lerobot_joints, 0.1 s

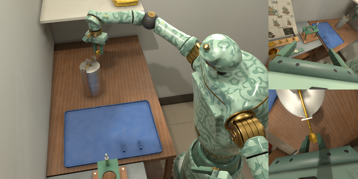R joints 131 51 -118 55 -113 118 -98, 582 -498 198, -1 -2 -100, 85 -52 0, 26. L joints 3 66 63 121 -102 111 -45, 390 403 305, 62 -56 -55, -62 -78 8, 110. Torso joints 226. Base. Camera 623 749 1112, -13 -70 -70, -98 20 -2
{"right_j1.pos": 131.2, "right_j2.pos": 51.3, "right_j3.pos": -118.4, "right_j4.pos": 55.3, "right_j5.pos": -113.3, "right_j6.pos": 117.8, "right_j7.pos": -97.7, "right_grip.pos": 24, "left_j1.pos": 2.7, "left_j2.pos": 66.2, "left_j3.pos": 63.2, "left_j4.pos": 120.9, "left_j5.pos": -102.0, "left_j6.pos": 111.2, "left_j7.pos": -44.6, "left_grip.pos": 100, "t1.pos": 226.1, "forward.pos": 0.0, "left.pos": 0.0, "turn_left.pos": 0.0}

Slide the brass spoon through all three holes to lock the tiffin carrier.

{"right_j1.pos": 131.5, "right_j2.pos": 49.8, "right_j3.pos": -119.2, "right_j4.pos": 55.0, "right_j5.pos": -114.0, "right_j6.pos": 118.8, "right_j7.pos": -97.5, "right_grip.pos": 0, "left_j1.pos": 2.7, "left_j2.pos": 66.2, "left_j3.pos": 63.2, "left_j4.pos": 120.9, "left_j5.pos": -102.0, "left_j6.pos": 111.2, "left_j7.pos": -44.6, "left_grip.pos": 100, "t1.pos": 226.1, "forward.pos": 0.0, "left.pos": 0.0, "turn_left.pos": 0.0}
